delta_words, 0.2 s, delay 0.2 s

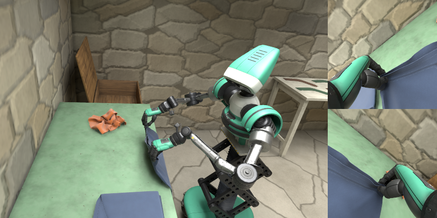R -22 821 1301, -27 96 -6, -94 -28 -19, 0, tips 15 39 124, 22 50 126, 4 48 125, -13 47 121, -28 48 109. L 33 816 998, -29 96 -6, 94 30 18, 0, tips 16 -37 125, 21 -52 126, 7 -49 126, -12 -47 122, -28 -49 109. Base. Camera 1750, 5 47 88, 99 -11 0

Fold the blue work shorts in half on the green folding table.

R left 39 down 45 near 8 tipaway 1 tipright 2t506538479i496477489m501489494r500500500l500500500 L left 39 down 46 near 8 tipright 2t505458476i498525488m497512493r500499500l500500500 B500500500
